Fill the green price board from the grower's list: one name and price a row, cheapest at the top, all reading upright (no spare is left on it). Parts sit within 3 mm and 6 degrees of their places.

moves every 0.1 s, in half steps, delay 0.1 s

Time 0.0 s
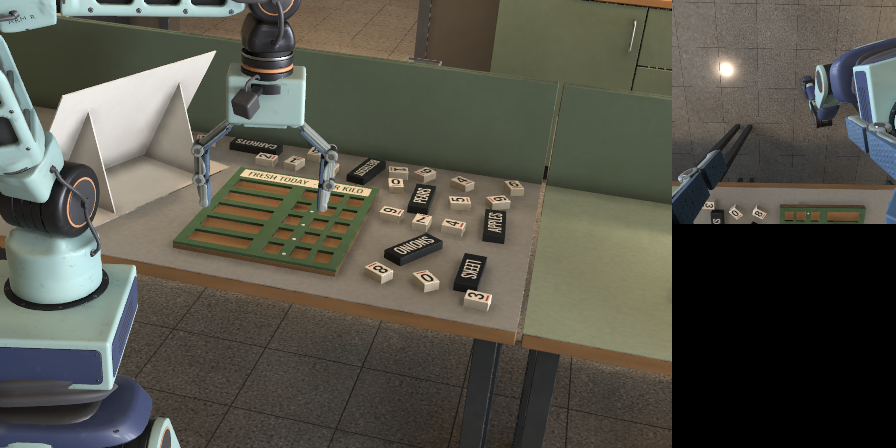C527 R482631520499600500400499498138e398566500

hold
R500494500
R500482500e500482500
R500466500e500464500
R500454500e500456500
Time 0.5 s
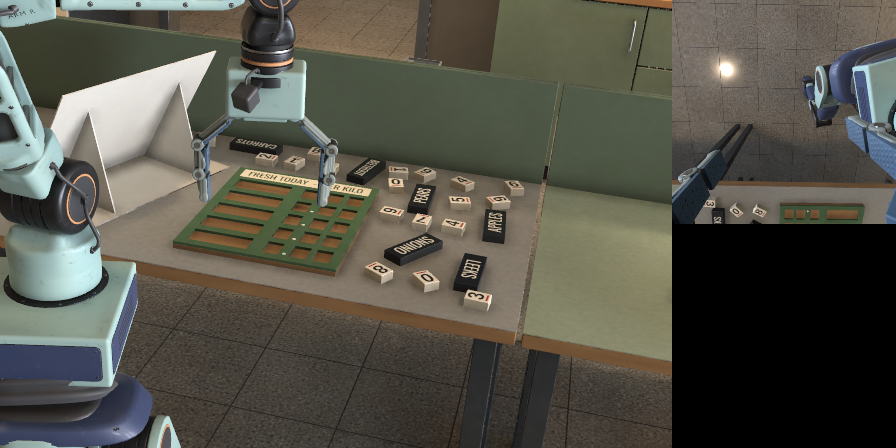C527 R482628520499600500400499498138e398565500

R500450500e502456501
R500452500e502458501
R500460500e500460500
R500472500e500462500
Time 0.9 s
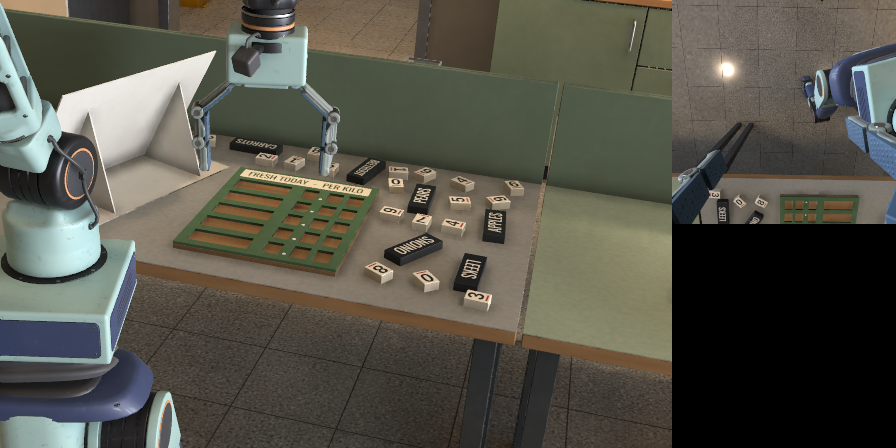C527 R482618520499600500400499498138e398555500

Re501476498
hold
hold
hold
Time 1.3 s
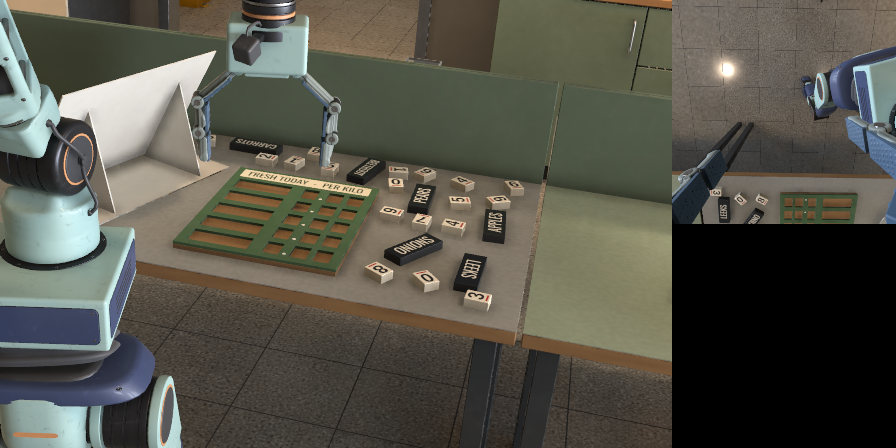C527 R482615520499600500400499498138e398550500

hold
B501500499
B508502494
B520505485
B534507475
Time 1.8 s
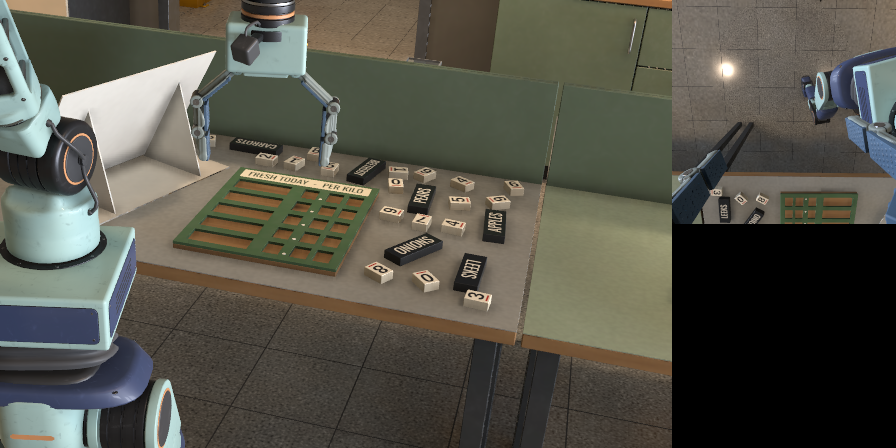C527 R482615521499600500400499499138e397550501

B545509467
B554511460
B558512457
B559512456
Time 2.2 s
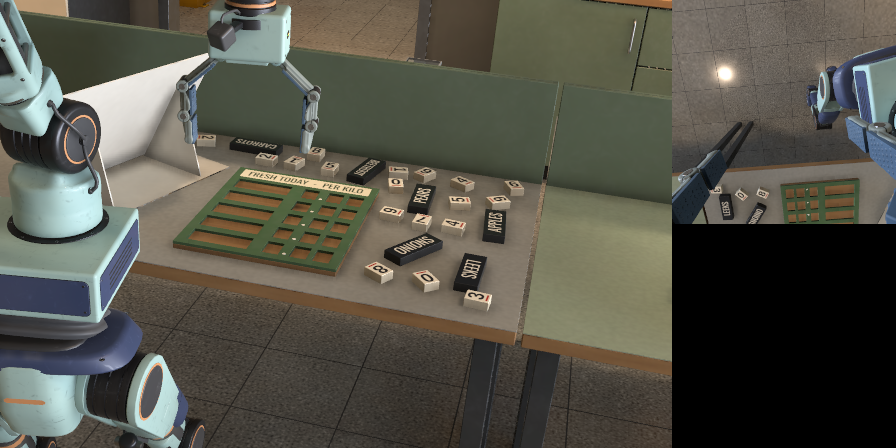C527 R476615532499600500400499508138e390550521

B558511456
B553510460
B545509467
B534508475
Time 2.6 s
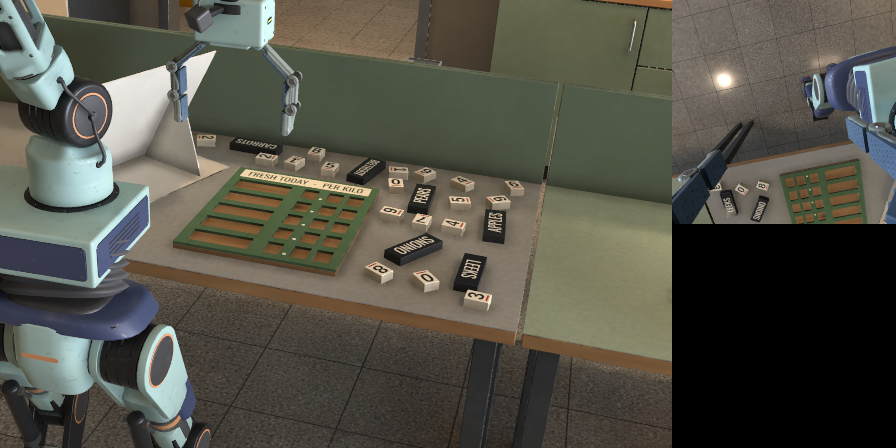C527 R469615550499600500403499522138e383550548

B521505483
B508502493
hold
hold
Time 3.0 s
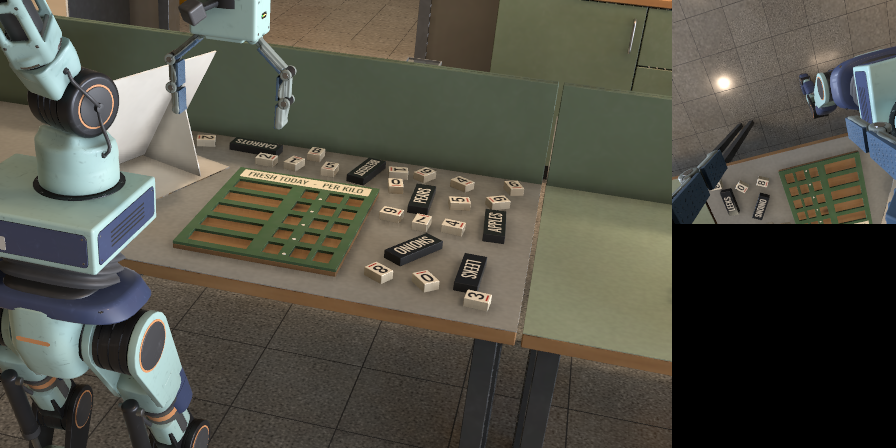C527 R467615555499600500404499527138e381550560

hold
hold
hold
hold
R511498518500502500460
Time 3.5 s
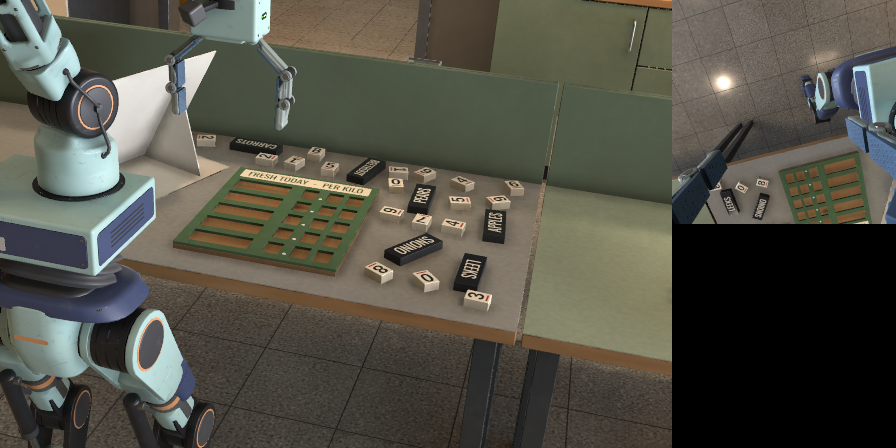C527 R467615555499600500404499526138e381550560

R524496538500504500460
R534496561500512500460e533486513
R538496579500522500460e540488510
R538496592500532500460e545488507
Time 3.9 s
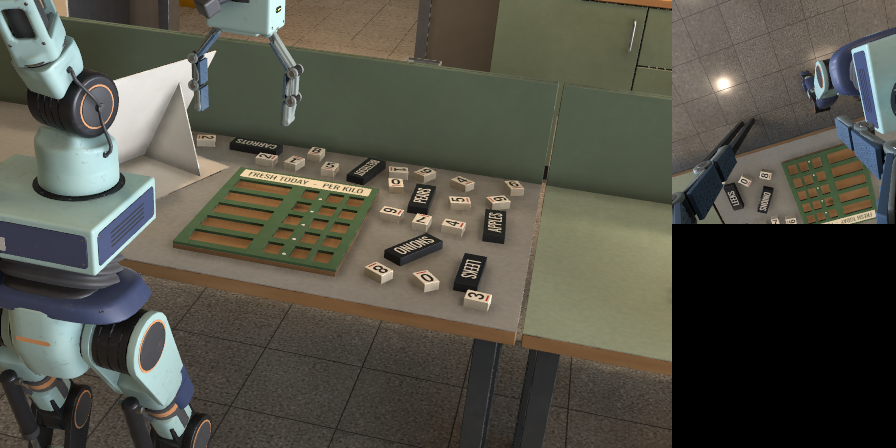C527 R473614565499600500406499533114e385548562

R537496601500538500460e548486513
R528498602500540500466e544486521
R520498603500540500500e540488523
R510498606500540500500e535488524
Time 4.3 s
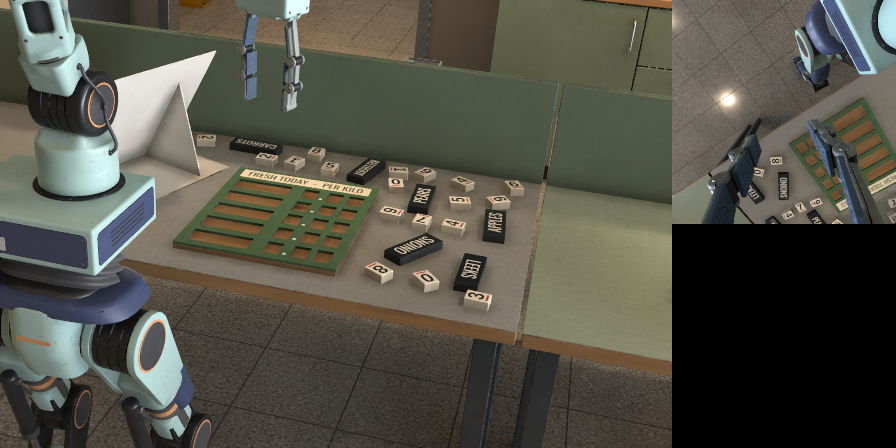C527 R480614587498600498419499559058e395544566

R503500608502538501500e532490524
R495500606502536501500e530492520
R488500606502538501500e524492521
R479500604503538500500e521494518
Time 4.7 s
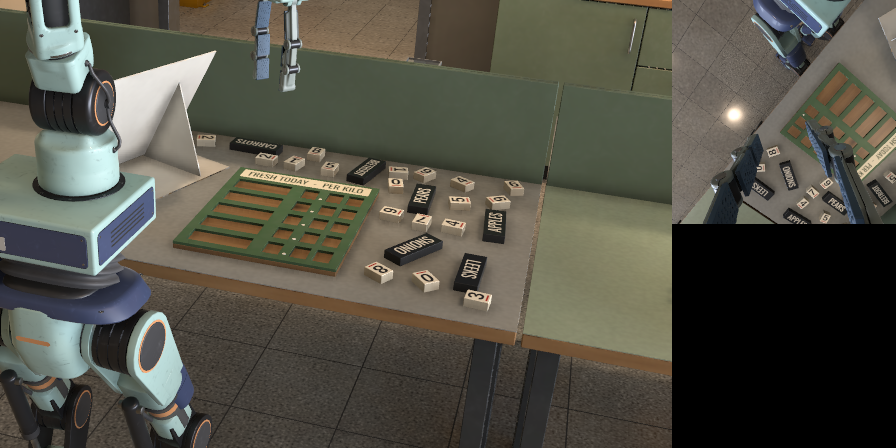C527 R480614610497600498439500580058e403542572

R470502603502536501500e517496520
R462502599502536501500e516494522
R458502599502534501500e515494524
R452504597502534501500e509494527
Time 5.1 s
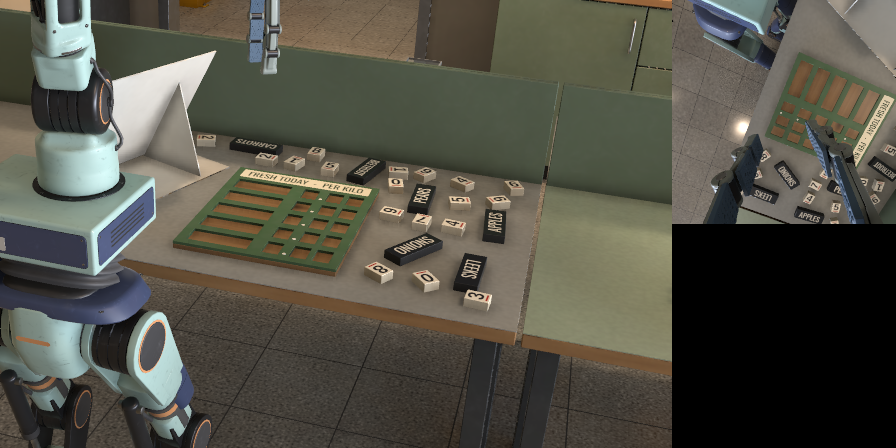C527 R474614630497600498461500592058e407540578

R448504591503534502500e508496526
R442504589503532502500e506496525
R436504587502532501500e506496525
R432506584502532501500e507496523
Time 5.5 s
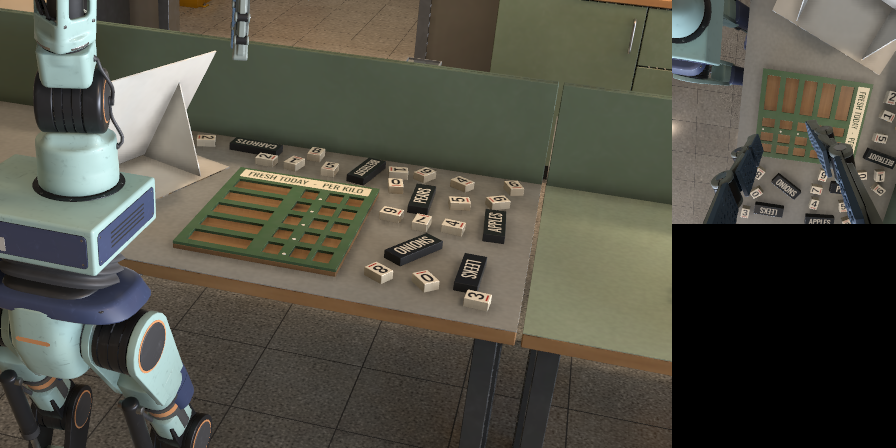C527 R461615653496600500488500599058e409539585

R430506580503530502500e498494529
R428508576503530502500e490494533
R424508573502530501500e492496534
R420508572500528503500
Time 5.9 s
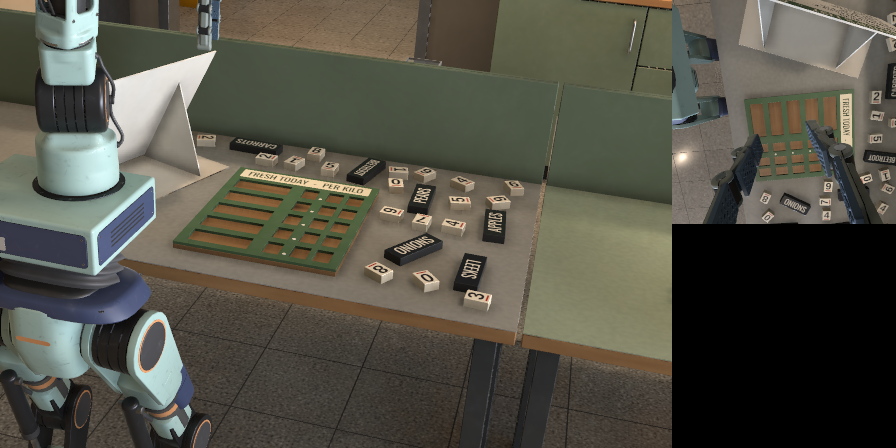C527 R445616671496600501512500599058e408538592

R420508572502528504500
R420508570503524502500
R418508566502518501500
R423508559502512501500
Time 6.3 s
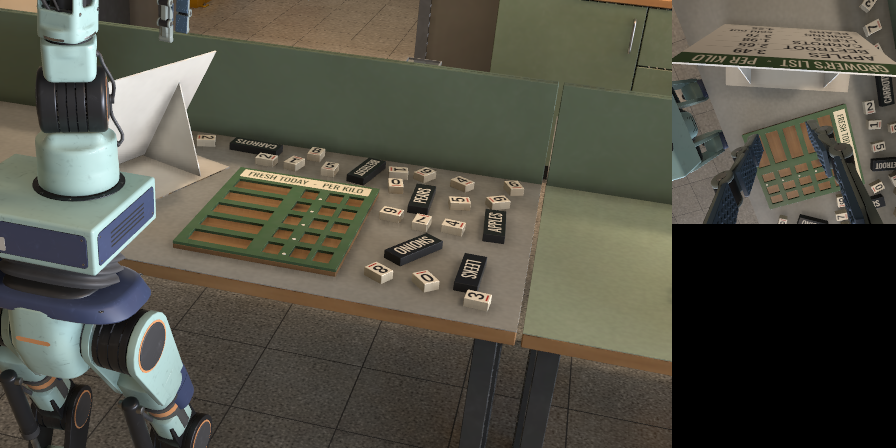C527 R430618685495600502529500596058e406537601

R429508554502508501500
R443508542
R460506530
R480504513
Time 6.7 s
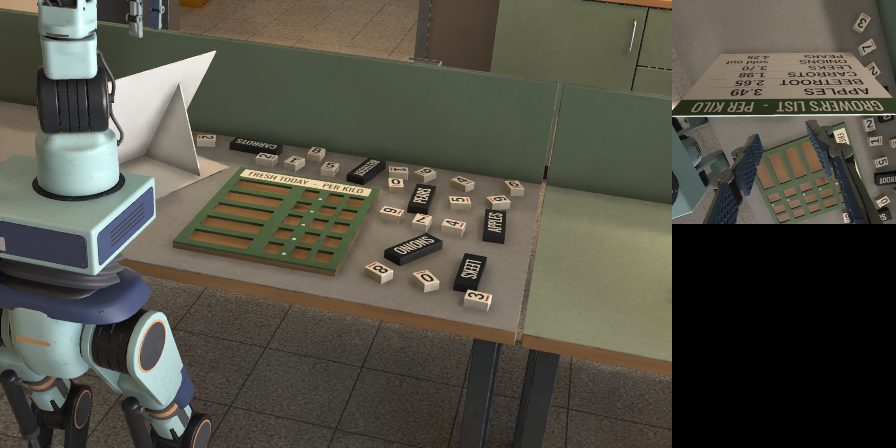C527 R413620697495600502536500593058e403537609

hold
R500498500502500501500
hold
R500502503
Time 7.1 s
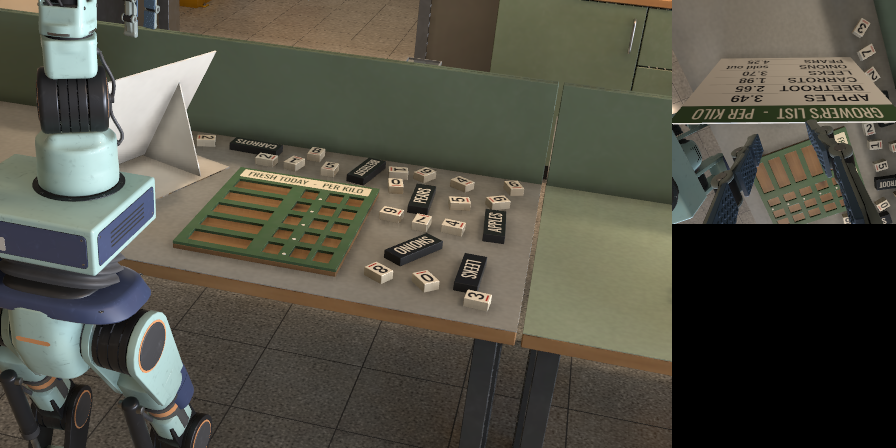C527 R412620698495600503535499593058e403537610

R498514516
R495528534500496497500
R489548554498488493500
R486562568497482490500
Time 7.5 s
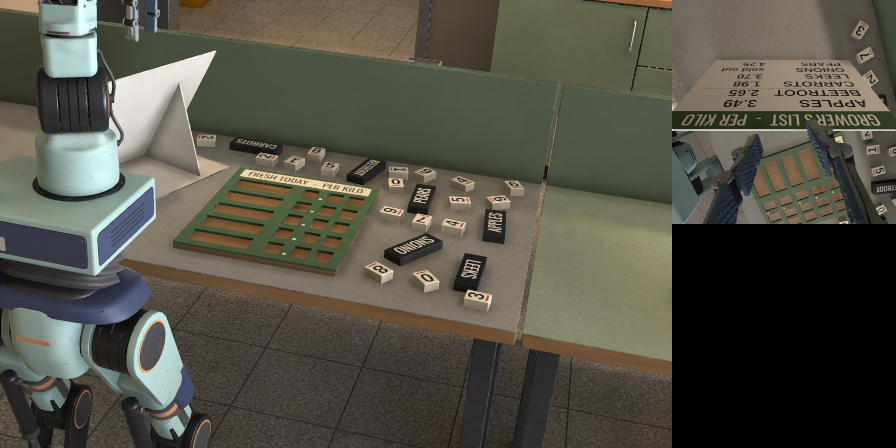C527 R411624703496600502533499594058e402538615

R485570576498476489500
R486572578498474486500
R488574579498472486500
R488576579500472487500
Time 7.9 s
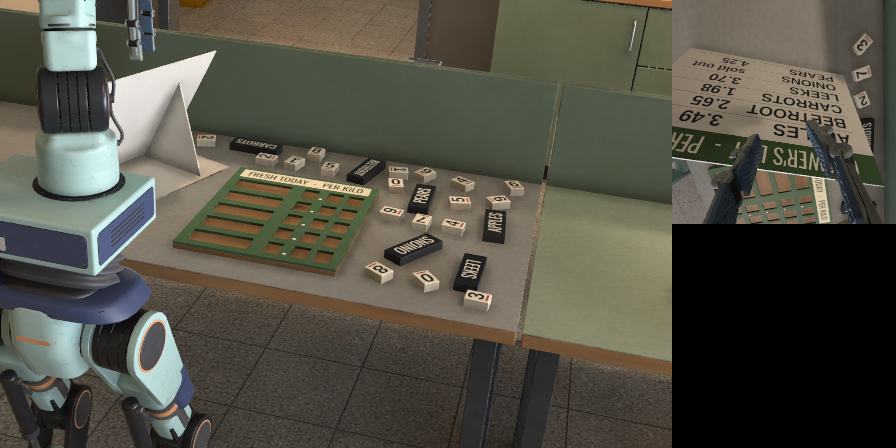C527 R408640720505600499515500599058e396543635

R488574579502474487500e466546577
R487574580502474487500
R485574579502474487500
R488574582504474485500
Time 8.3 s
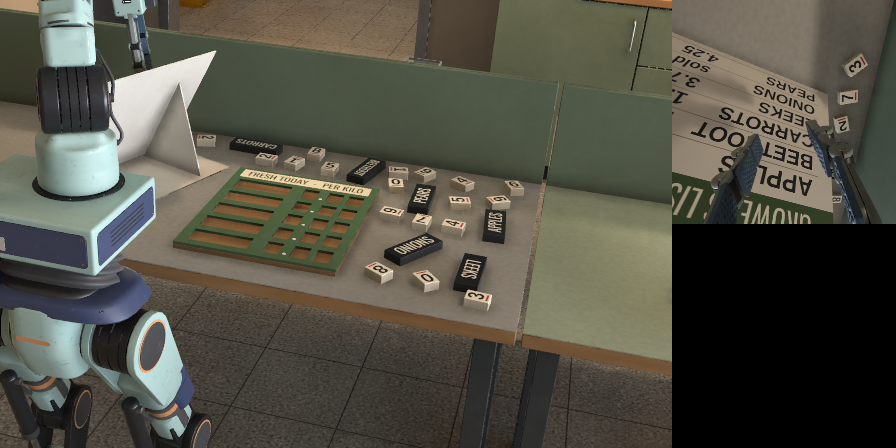C527 R405657737515599500495501600058e389554654

R486572585505474486500
R484570584504474488500
R487568583504476488500
R488566586507476488500
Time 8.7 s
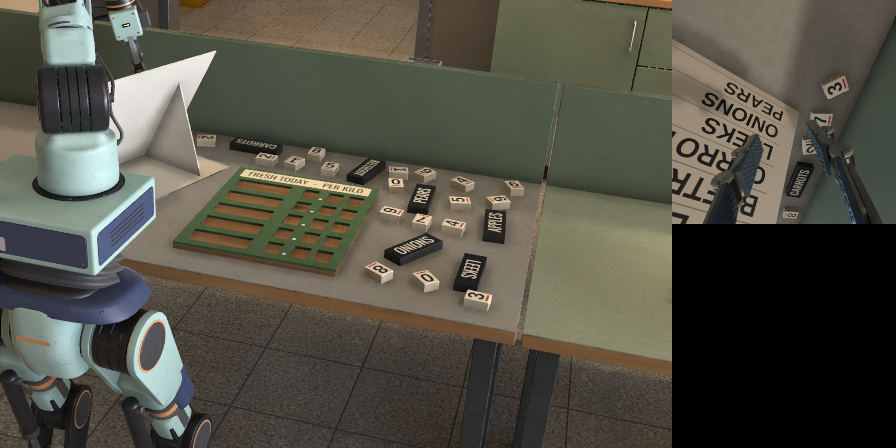C527 R402671753523597504478501598058e384570669

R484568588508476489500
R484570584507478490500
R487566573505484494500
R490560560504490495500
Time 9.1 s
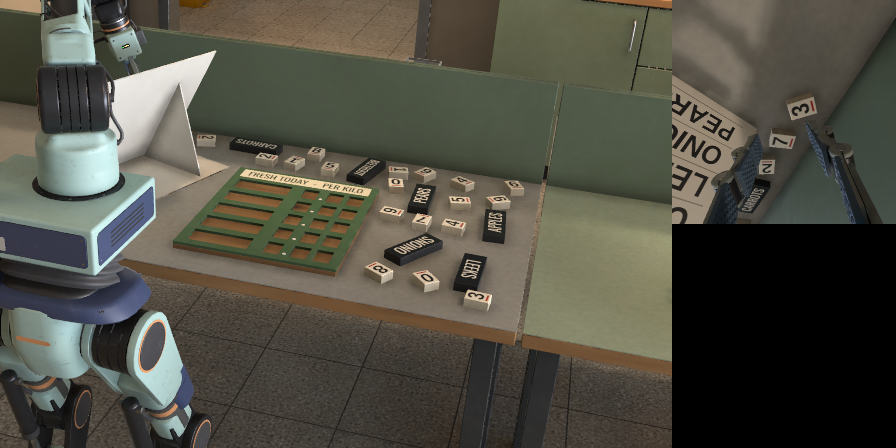C527 R398688774530595512461501592058e381590681

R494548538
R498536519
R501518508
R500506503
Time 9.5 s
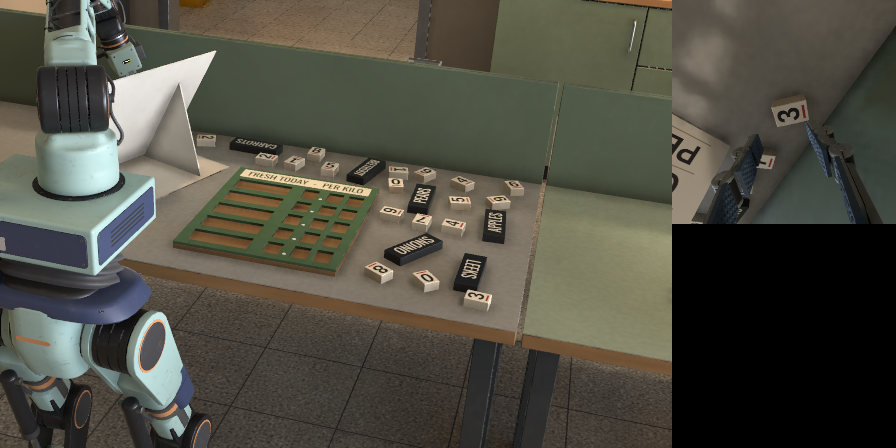C527 R397698781531594513458501591058e381606687

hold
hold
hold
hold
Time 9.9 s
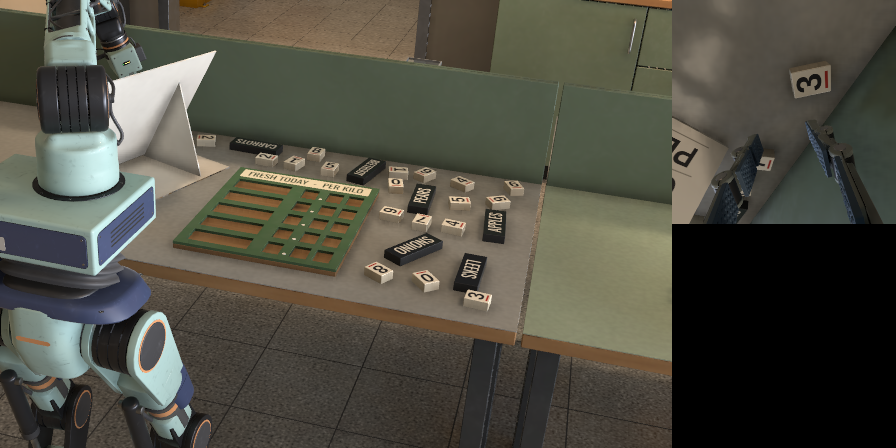C527 R397698781531594514458500591058e381606687

R500484500500500500488
R500468500500498500500
R493466502499484502500
R485476506499468504500
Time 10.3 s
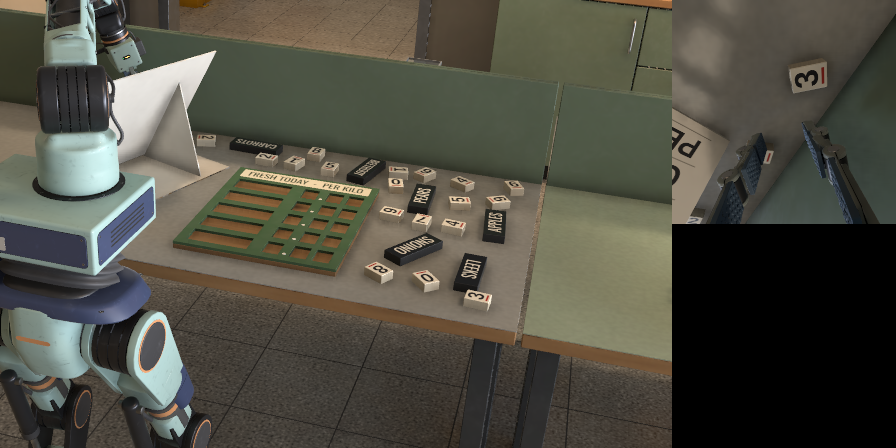C527 R397693781531594515456500590046e381604687

R482488507498452503500
R482496507496442505500
R481500508495438506500
R483502510495438504500
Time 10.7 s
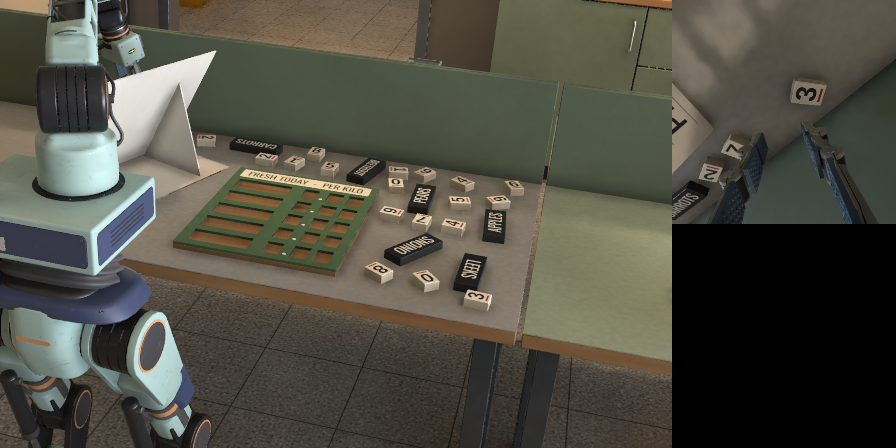C527 R393691782520595522426500567046e384595685

R481502508495438504500
R481502508495436504500
R482502507493438502500
R482504507492438501500
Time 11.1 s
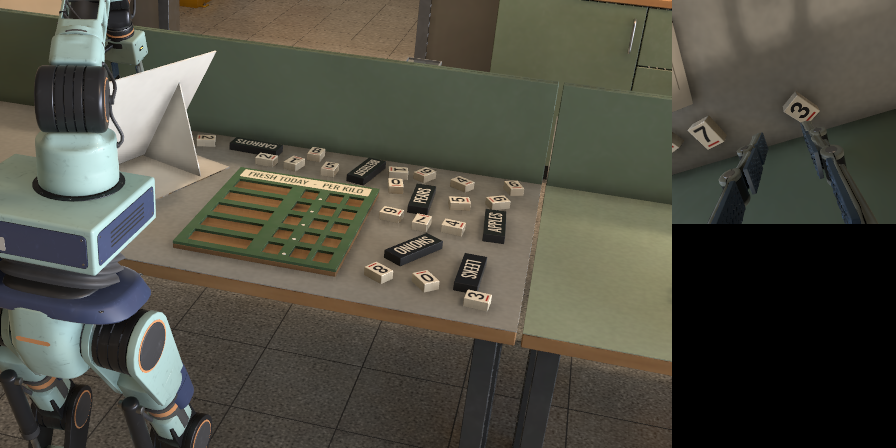C527 R389692784506597524403500525046e392593685

R481504508492436501500
R482506507494438501500
R484510505496440499500
R485514506494446498500
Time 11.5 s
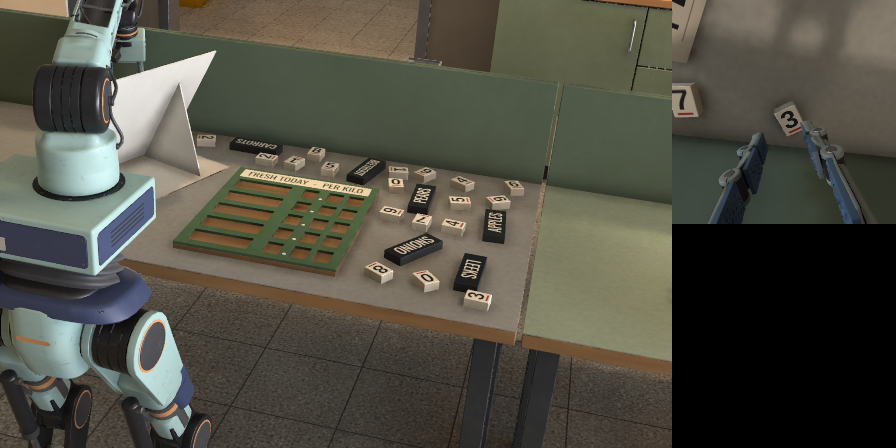C527 R385693786496598519403500477046e398600688

R489524504496468499500
R494530501
R497518500500498500500
hold
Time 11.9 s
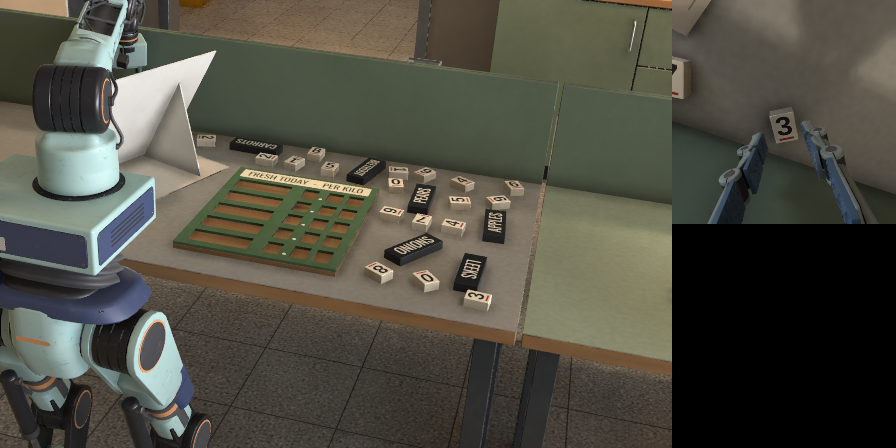C527 R383698786493599515409500458046e399609690

hold
hold
hold
R500512500502508501500
R497522500502514501500
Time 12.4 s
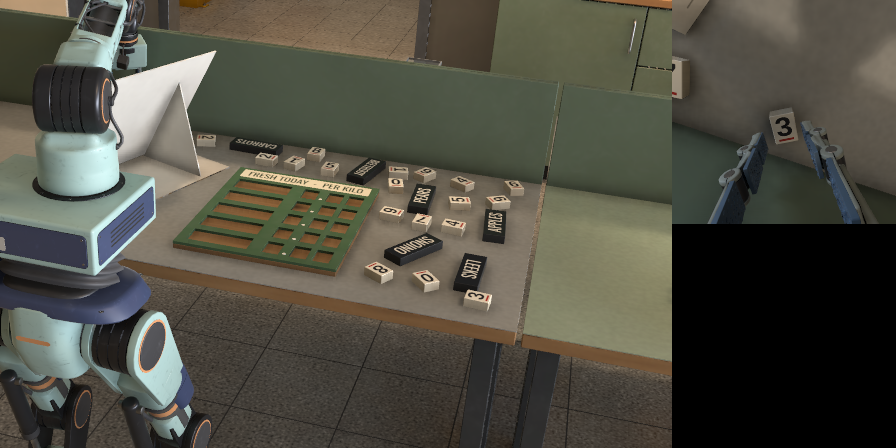C527 R383698786493599515409500458046e398610691

R499524502500510500500
R499524502
R502518501
R500510500501500498460
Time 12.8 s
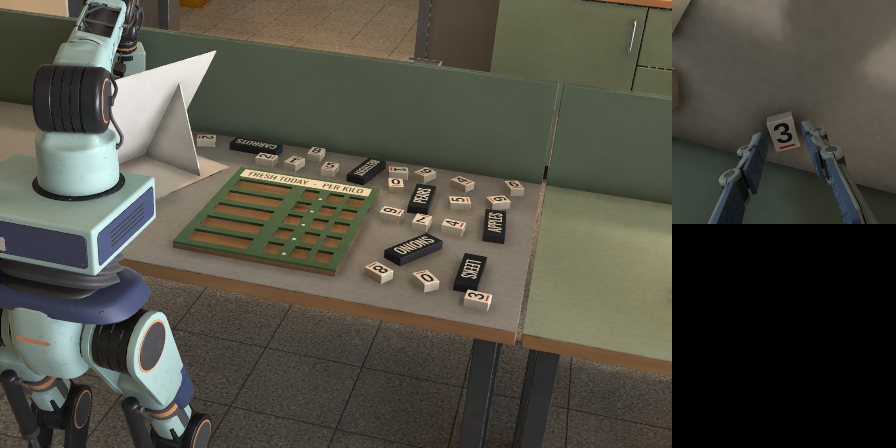C527 R382703786493599516407499464046e398612691

R500502500501500498460
R500500500500500500460
R502500501500500500461
hold
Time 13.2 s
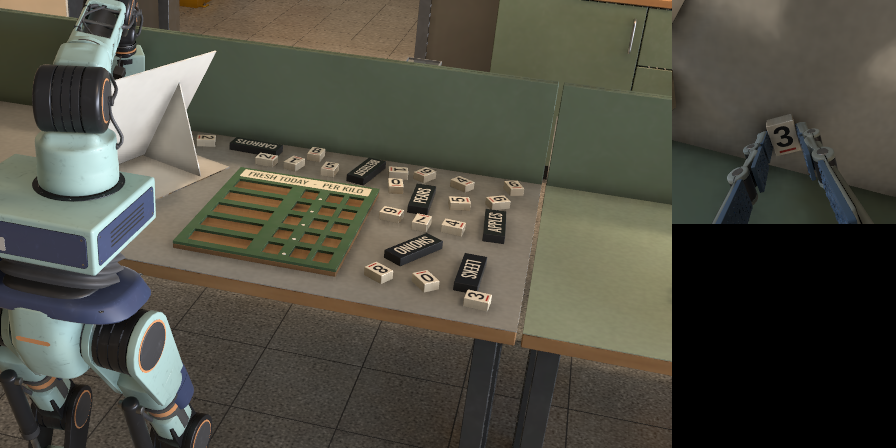C527 R382704786494598516407500464031e397613691

R500500500
R500498500
R500482500
R501460498
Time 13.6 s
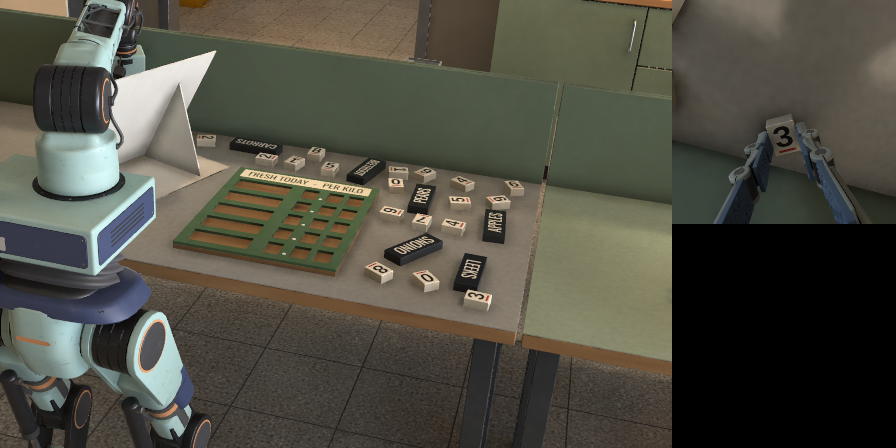C527 R382704787494598516407500464031e397613691

R505434494500504500500
R511420486499508502500
R526412469497520500500
R539418452498534499500
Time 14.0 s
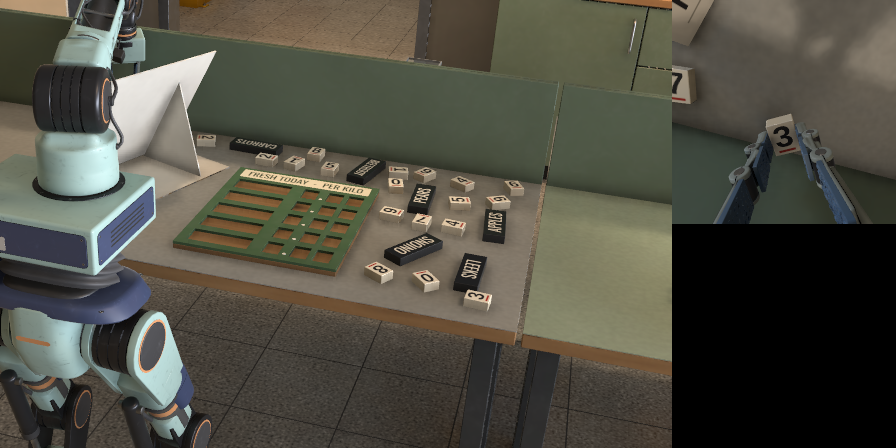C527 R383694786494598517406500466031e399602689

R551430436498550499500
R562444424497560498500
R565450421496564499500
R561448423496564499500
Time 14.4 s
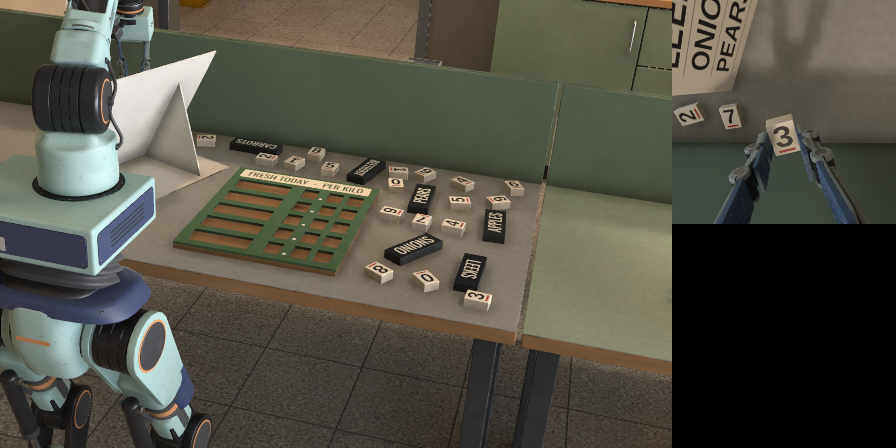C527 R395676772501598518400501502031e401577677

R557440425494566498500
R551430433494566498500
R543420440496564499500
R538414443496564499500
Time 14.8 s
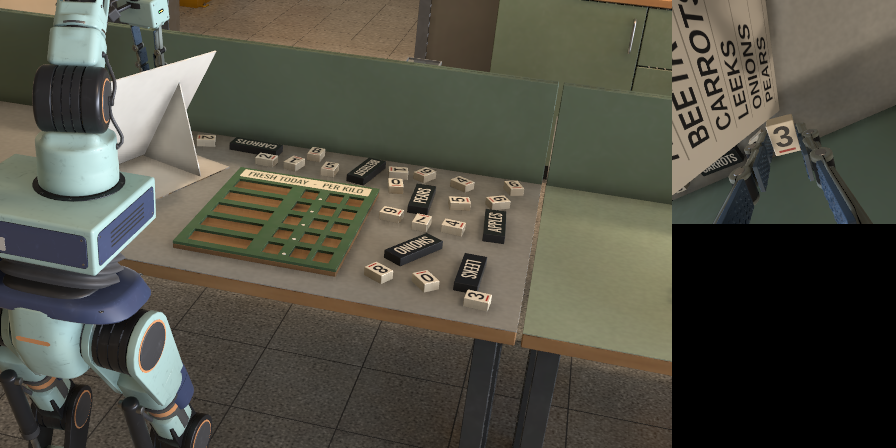C527 R407662756509599513413502550031e400562664

R537410445496564499500
R538410446494564501500
R542416444494564501500
R550424437494566501500
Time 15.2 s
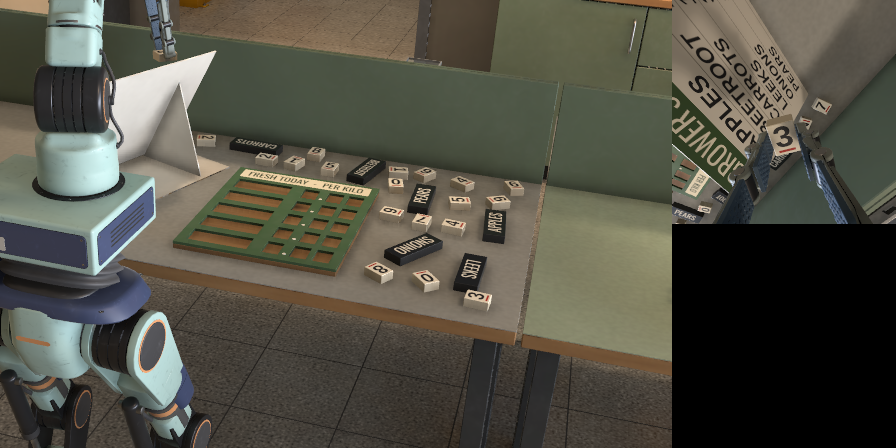C527 R416643743514599506447503585031e399554654

R558440431494564501500
R565460424496562499500
R573488420497564500500
R574512423496564502500
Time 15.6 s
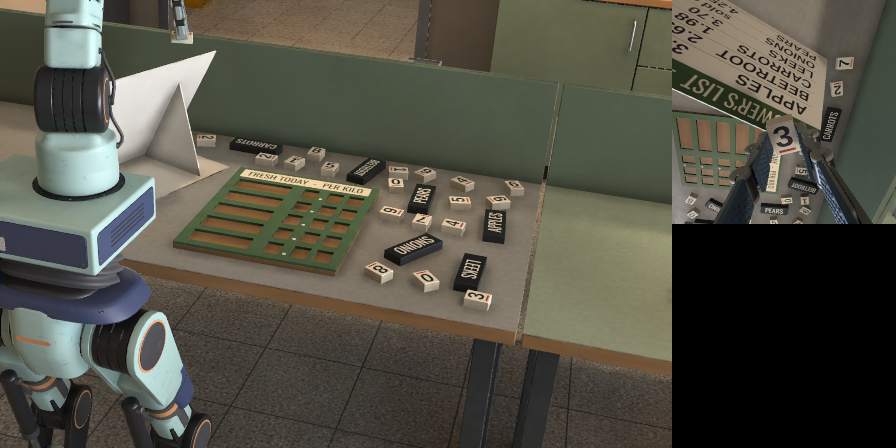C527 R428630728514599496493505600031e400548645

R574532426496564502500
R570544430497562500500
R568552431499562502500
R566558432499562502500
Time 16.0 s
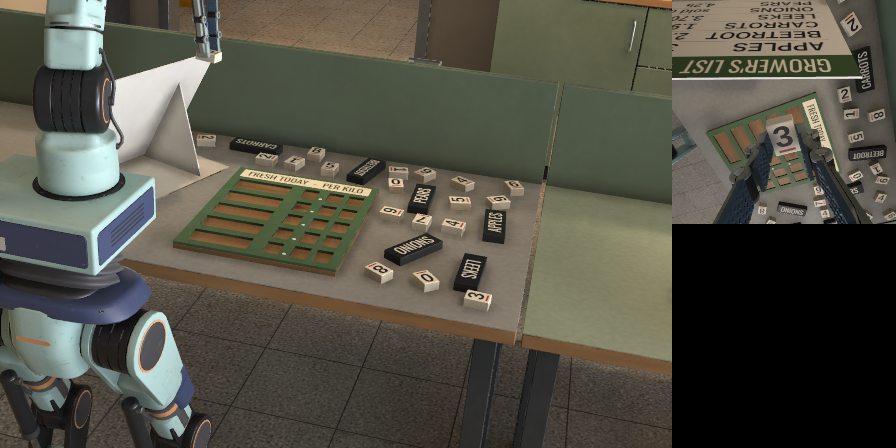C527 R444636711509599489541507591031e404546640

R565562437499562502500
R564564438499562502500
R563566440499560502500
R563570440502562501500
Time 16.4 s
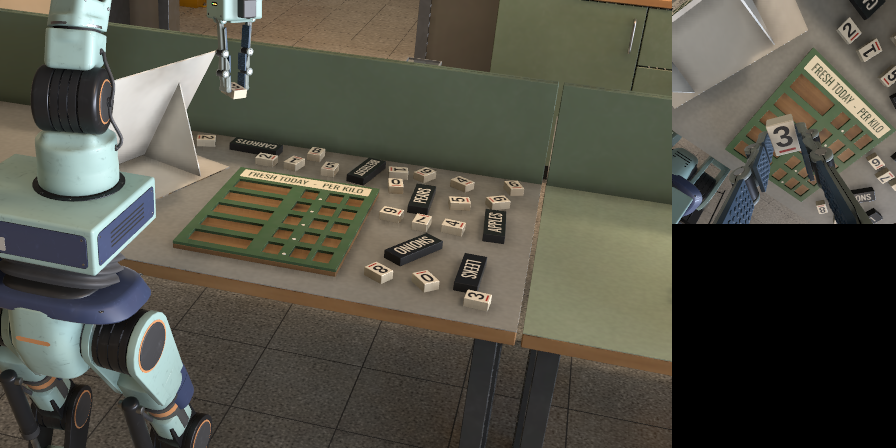C527 R459649697500599486578508561031e409547642

R562572441502560501500
R559572442502560501500
R558574443502560501500
R559578445500558500500
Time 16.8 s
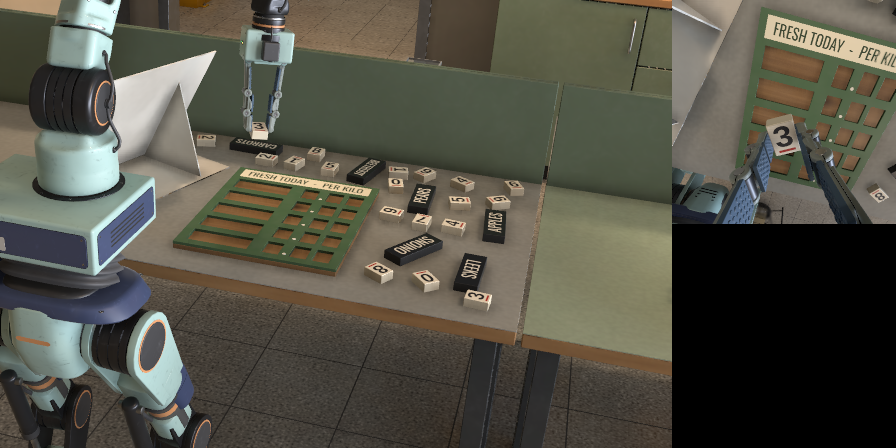C527 R472665684492599488598510519031e417551648

R557578448500548500500
R554580448501538498500
R547574455501524498500
R539568462501514498500
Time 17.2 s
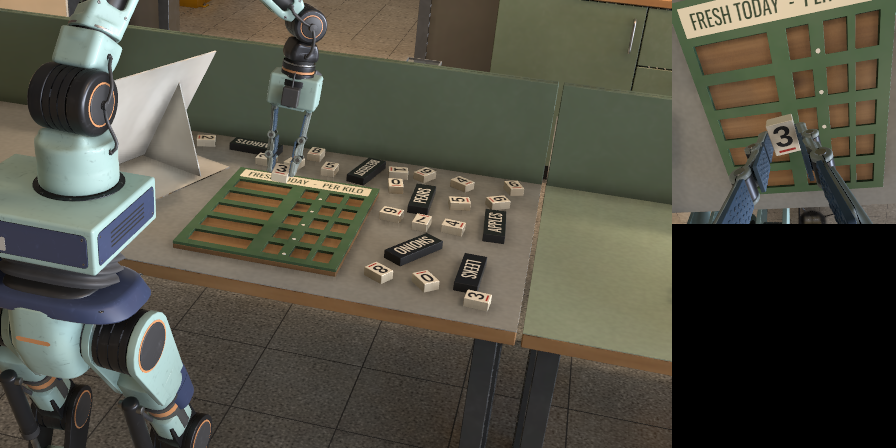C527 R485683672487599492598511482031e429559654

R525554477501506498500
R511540488
R504518495
R501506498
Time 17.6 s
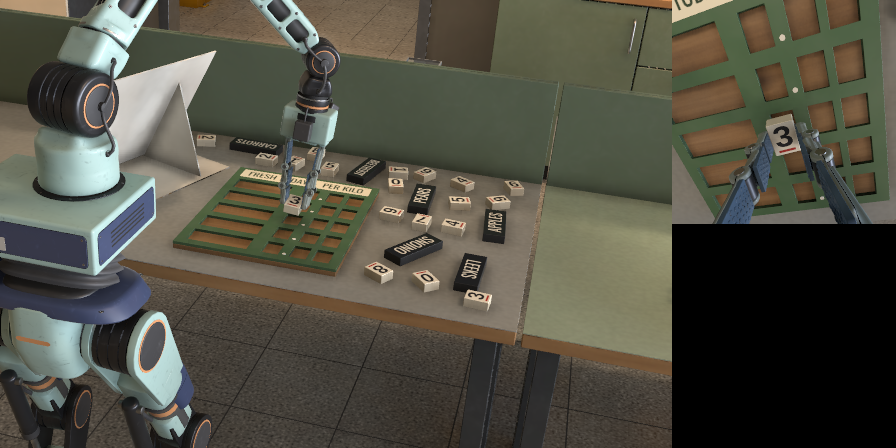C527 R491694666487599494596511475031e437566657

hold
hold
R496510502496500502500
R492518501495498504500
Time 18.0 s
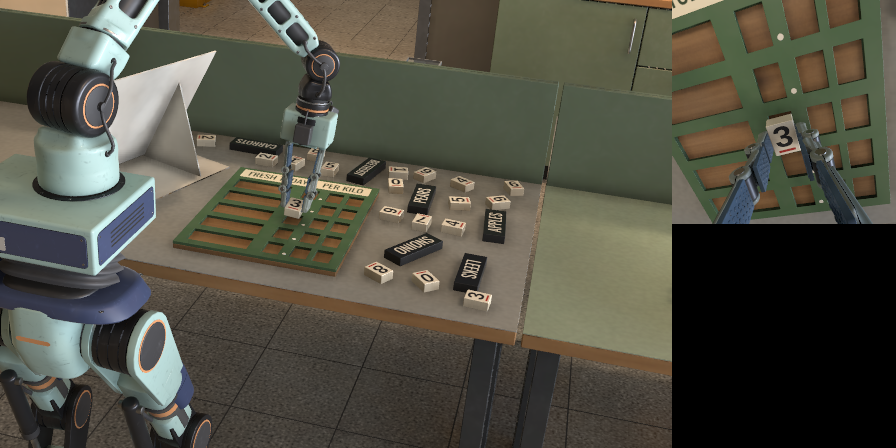C527 R491696666487599493596511475031e438566658

R494518501496498502500
R498514499
R501508498
R502504497497500498500
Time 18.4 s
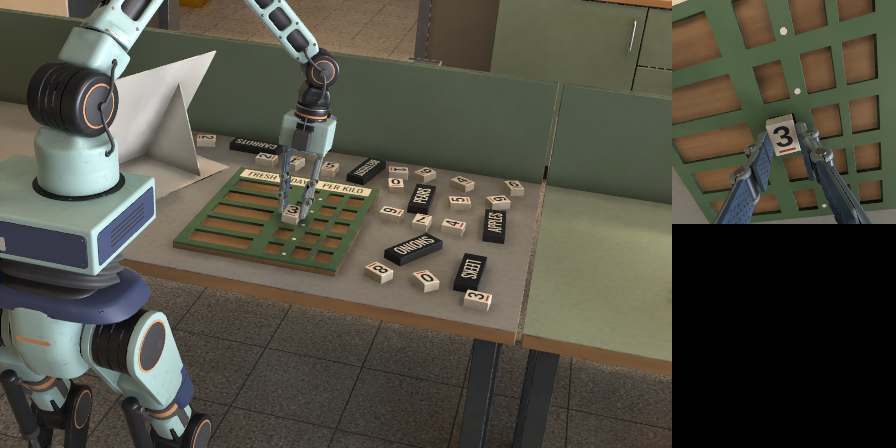C527 R490700666486599491596511476031e438569660

R500504500489500492500
R496506505484500485500
R496506505487500488500
R498506503492500494500
